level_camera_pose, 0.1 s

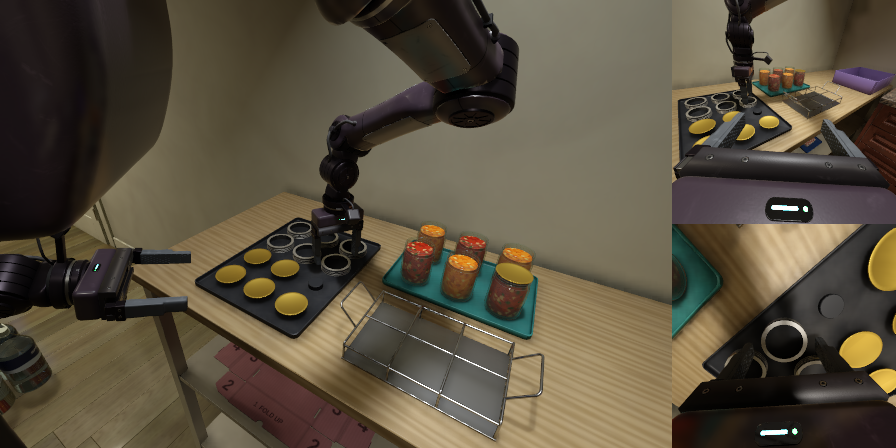R 13 433 642, 0 100 -1, -91 0 -41, 88. L -233 320 398, 93 18 33, 33 0 -94, 110. Base. Camera 476, 1 48 88, 100 -3 0
R503608410500600499409500459088 L442580350593518533533500406110 B500500500

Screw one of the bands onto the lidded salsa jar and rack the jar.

R503613410500600500409500459088
